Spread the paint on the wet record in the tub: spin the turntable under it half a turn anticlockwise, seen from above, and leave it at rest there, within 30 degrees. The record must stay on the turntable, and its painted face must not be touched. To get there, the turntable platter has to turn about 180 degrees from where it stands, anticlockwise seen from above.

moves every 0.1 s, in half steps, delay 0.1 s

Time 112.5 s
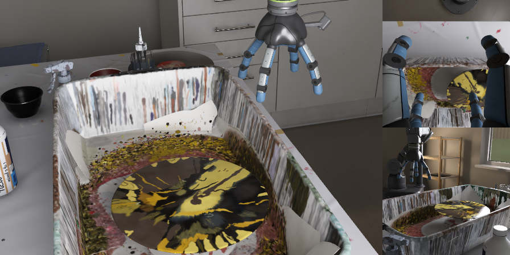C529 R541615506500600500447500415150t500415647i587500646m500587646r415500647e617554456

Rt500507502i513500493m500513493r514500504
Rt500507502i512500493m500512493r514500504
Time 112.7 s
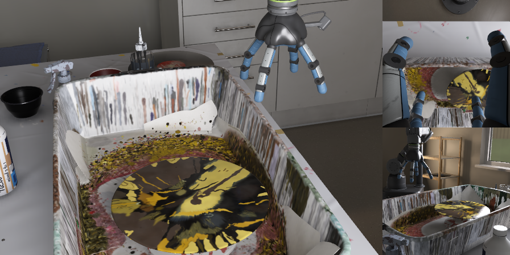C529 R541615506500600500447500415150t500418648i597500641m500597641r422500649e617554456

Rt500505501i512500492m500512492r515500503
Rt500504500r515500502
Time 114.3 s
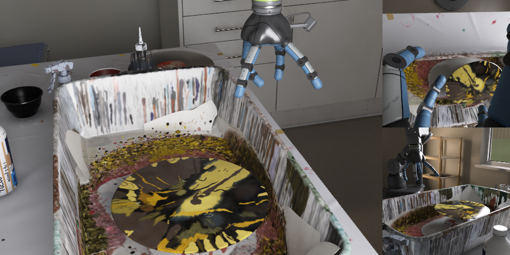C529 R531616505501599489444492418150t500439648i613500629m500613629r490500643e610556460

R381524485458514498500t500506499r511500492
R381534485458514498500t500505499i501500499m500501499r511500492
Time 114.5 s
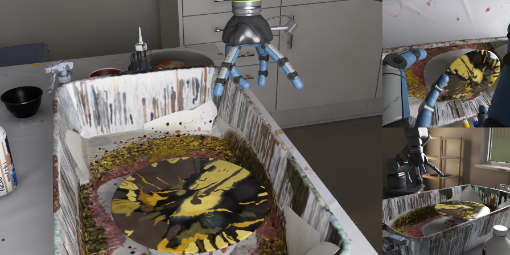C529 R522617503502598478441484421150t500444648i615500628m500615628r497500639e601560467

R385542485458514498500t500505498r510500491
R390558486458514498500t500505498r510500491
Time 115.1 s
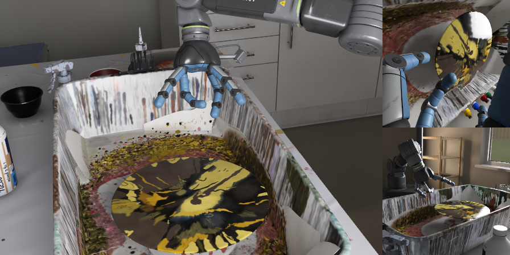C529 R496630499501584446432461438148t500450646i614500629m500614629r512500625e581582495

R476576497473510500500t500498501
R489548499483506499500
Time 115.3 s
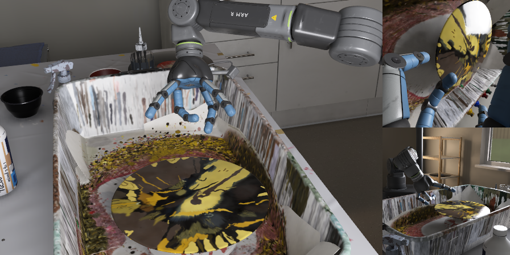C529 R493638498500578438429456445149t500450646i614500629m500614629r513500625e578591501

hold
Rt500499500
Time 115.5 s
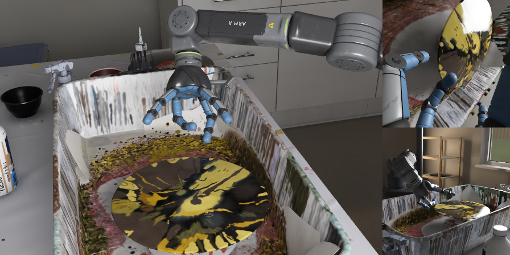C529 R492642498499575434428453448150t500448646i614500629m500614629r513500625e577595504

hold
hold
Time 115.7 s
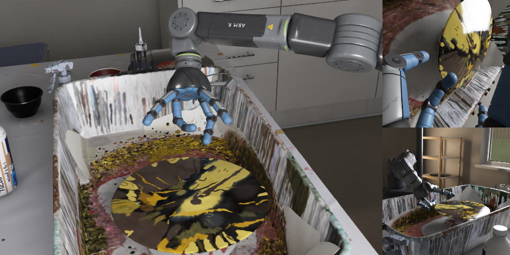C529 R492642498499575433428453449150t500448646i614500629m500614629r513500625e577595504

R500548500
R500594500
R501622498e491542490
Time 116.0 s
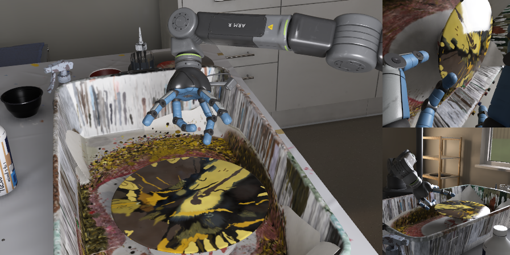C529 R492643498499575434428453449150t500448646i614500629m500614629r513500625e577595504

R502608493500498500500
R507572473500494500500
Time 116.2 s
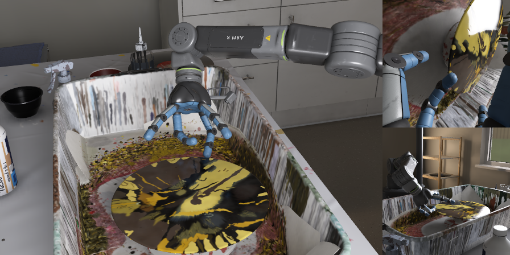C529 R492654498499575434428453449150t500448646i614500629m500614629r513500625e576599502

R514542454502488499500
R516516441502484499500
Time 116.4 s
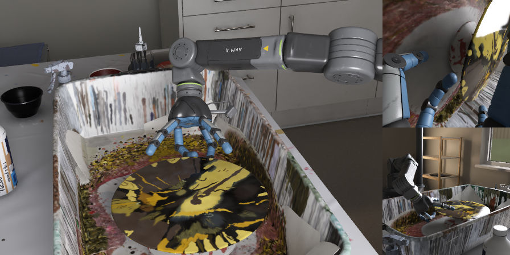C529 R493662496500575433429453447150t500448646i614500629m500614629r513500625e576602500

R517504443503484497500
R511496453501488498500
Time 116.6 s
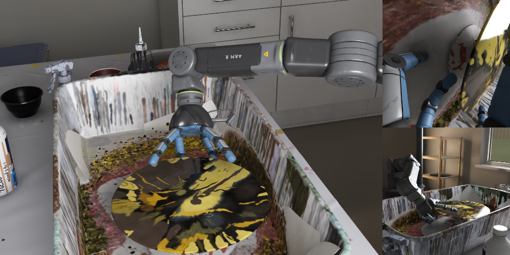C529 R494663491503575434432453444150t500448646i614500629m500614629r513500625e576601497

R500494465502496499500
R478494481499514502500
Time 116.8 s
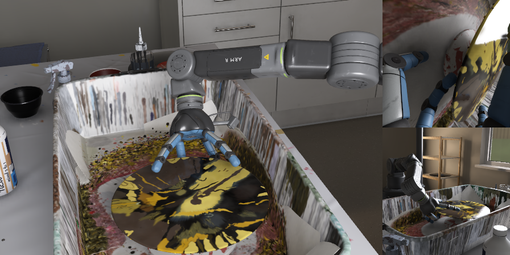C529 R495663488506575434433454442150t500448646i614500629m500614629r513500625e576601495

R450496494497532503500
R416498504493554506500
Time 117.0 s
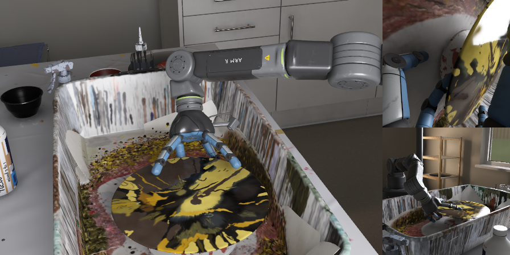C529 R495663486505575435433454442150t500448646i614500629m500614629r513499625e576601494

R396502507492566507500r501503500
R408504514493556506500r502505499
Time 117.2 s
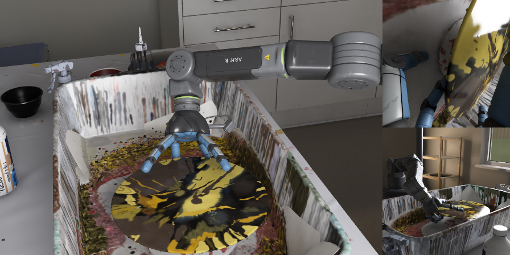C529 R489663486496575433426453451150t500448646i614500629m500614629r512498625e576601495

R441506519495536504500r503505498
R472506519499516502500r501501499
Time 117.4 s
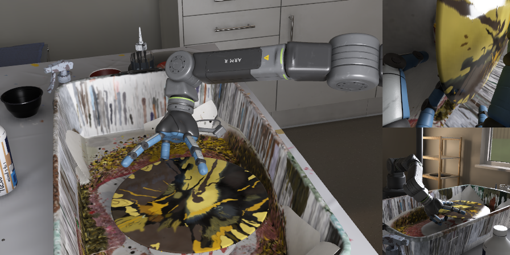C529 R480663486483573434420450467150t500448646i614500629m500614629r513501625e575602496

Rr500498500
Rr499497500
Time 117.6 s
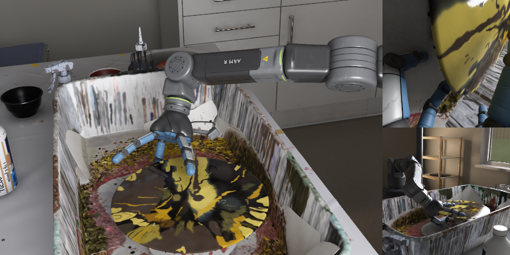C529 R477663488478572434418450472150t500448646i614500629m500614629r514503624e575604497

hold
R500500500
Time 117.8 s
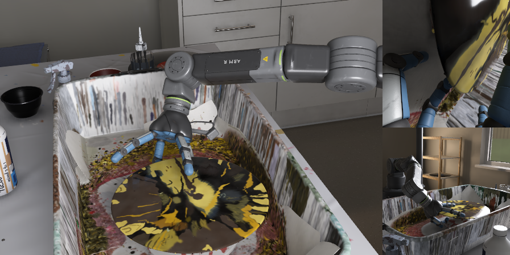C529 R476663488477572435418449473150t500448646i614500629m500614629r514501624e575604498

hold
hold
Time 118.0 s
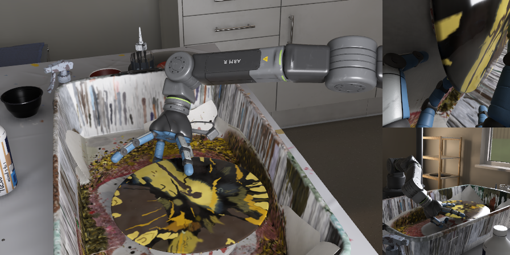C529 R476663488477572435418449473150t500448646i614500629m500614629r513500624e575604497

hold
hold
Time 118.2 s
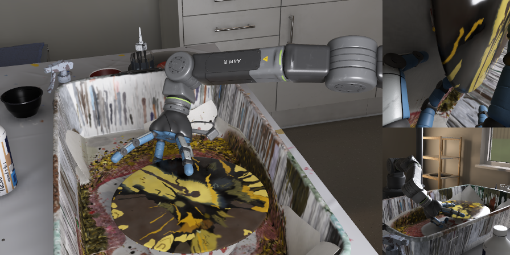C529 R476663488477572435418449473150t500448646i614500629m500614629r513500624e575604497

hold
hold
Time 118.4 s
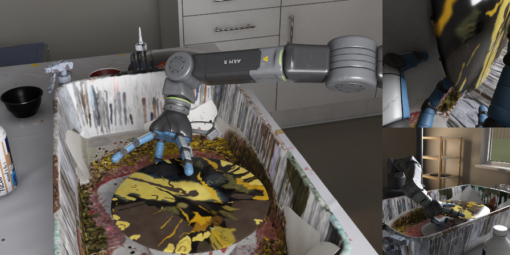C529 R476663488477572435418449473150t500448646i614500629m500614629r513500624e575604497

hold
hold
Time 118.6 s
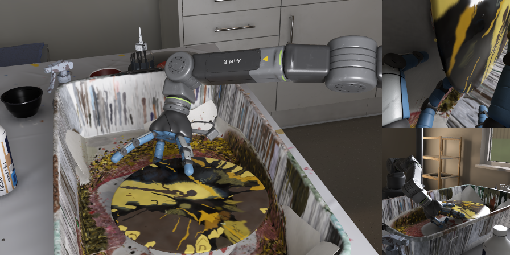C529 R476663488477572435418449473150t500448646i614500629m500614629r513500624e575604497

hold
hold
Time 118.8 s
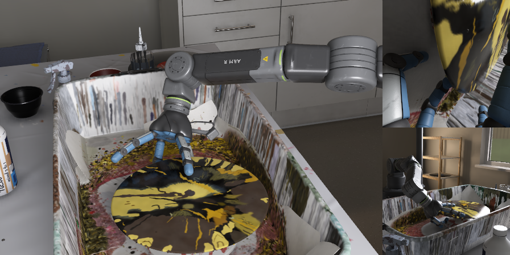C529 R476663488477572435418449473150t500448646i614500629m500614629r513500624e575604497

hold
hold
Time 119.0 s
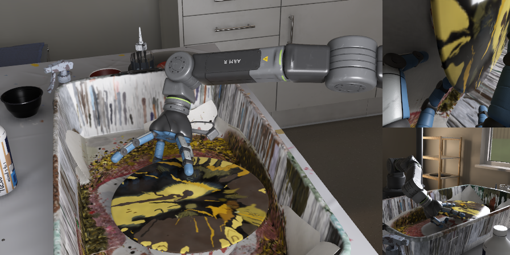C529 R476663488477572435418449473150t500448646i614500629m500614629r513500624e575604497

hold
R514496485500494500500
